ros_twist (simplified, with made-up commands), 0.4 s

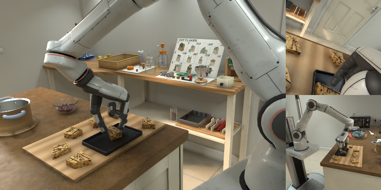R 552 151 49, 0 0 -100, -18 -98 0, 22, tips 21 38 176, 21 97 178, 9 64 90, -14 59 80, -31 59 72. Base. Camera -170 523 430, 78 -54 -32, -58 -81 -5

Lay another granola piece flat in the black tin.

twist: {linear: {x: -0.006, y: -0.060, z: 0.065}, angular: {x: 0.00, y: 0.00, z: 0.53}}
gripper: {position: 0.039}
thumb: {thumb_x: 0.000, thumb_y: -0.039, thumb_z: 0.002}
index: {index_x: 0.001, index_y: 0.033, index_z: 0.000}
middle: {middle_x: 0.000, middle_y: -0.007, middle_z: 0.026}
ring: {ring_x: 0.000, ring_y: -0.006, ring_z: 0.017}
little: {little_x: 0.002, little_y: -0.002, little_z: 0.014}
cmd_vel: {linear: {x: 0.000, y: 0.000}, angular: {z: 0.000}}
